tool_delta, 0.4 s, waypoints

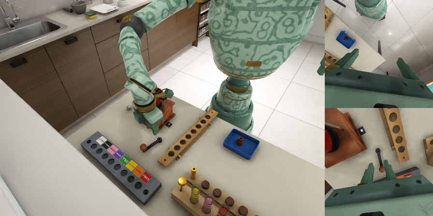R -59 555 468, 9 99 6, 62 -1 -78, 30. L 519 347 492, 1 100 0, 99 -1 -13, 110. Base. Camera 654, -3 70 72, 100 4 0

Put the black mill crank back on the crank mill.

R493498587499499501500 L500500500 B500500500
